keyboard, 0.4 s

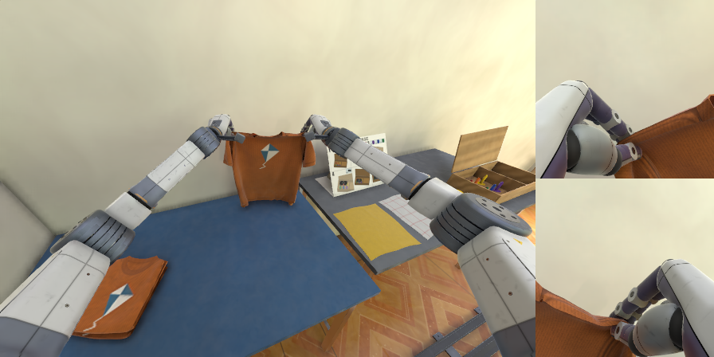R 146 270 713, -34 64 70, 0 -74 68, 0, tips 14 40 124, 22 51 126, 6 50 126, -12 47 122, -28 49 109. L -143 271 713, 14 66 74, 0 74 -67, 0, tips 17 -39 126, 20 -51 126, 8 -51 127, -13 -47 122, -28 -49 109. Base. Head 0 34. Camera 698, 0 57 82, 100 0 0

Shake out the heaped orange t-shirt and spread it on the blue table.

R> f39 s54 k1 L> f39 s54 k1
